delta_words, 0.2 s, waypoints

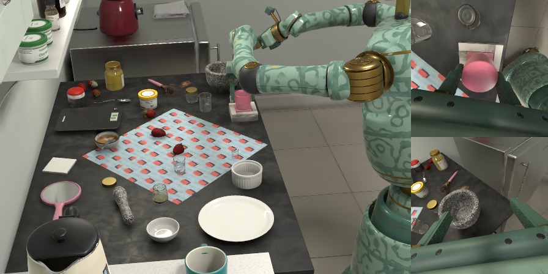R 136 852 2174, -75 52 41, 46 -2 89, 110. L 98 940 1930, 0 100 -1, 100 0 -9, 59. Base. Camera 1016, -2 49 87, 100 3 0

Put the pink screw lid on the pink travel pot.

R down 1 away 1 L right 2 down 2 away 2 cw 3 tipright 1 close 10 B500500500
